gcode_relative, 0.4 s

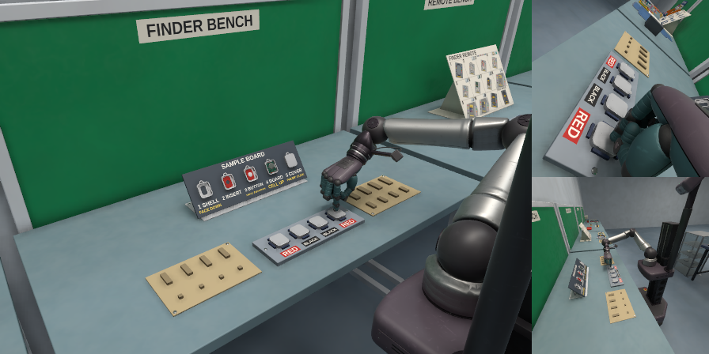R 443 -40 39, 0 21 -98, 0 98 21, 0, tips 21 44 80, 17 48 125, 6 44 74, -10 40 66, -22 38 60. Base. Camera -222 682 625, 72 -53 -46, -60 -80 -1

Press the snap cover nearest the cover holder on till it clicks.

G91 G1 X0.4 Y1.5 Z-2.2
